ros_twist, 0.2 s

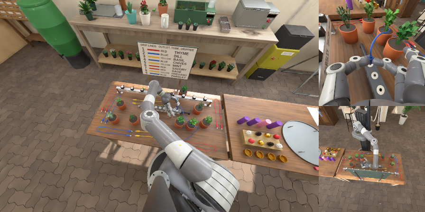R 453 326 84, 0 -88 -48, -100 -3 4, 6, tips 0 -17 159, 30 95 176, 0 11 160, -30 94 176. Base. Head 35 61. Camera -6 195 927, 40 28 -87, 57 -82 0

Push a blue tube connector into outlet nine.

twist: {linear: {x: 0.002, y: -0.009, z: -0.003}, angular: {x: 0.20, y: -0.07, z: -0.09}}
gripper: {position: 0.000}
thumb: {thumb_x: 0.000, thumb_y: 0.000, thumb_z: 0.000}
index: {index_x: 0.000, index_y: 0.000, index_z: 0.000}
middle: {middle_x: 0.000, middle_y: 0.000, middle_z: 0.000}
ring: {ring_x: 0.000, ring_y: 0.000, ring_z: 0.000}
cmd_vel: {linear: {x: 0.000, y: 0.000}, angular: {z: 0.00}}
head: {pan: 0.00, tilt: 0.00}
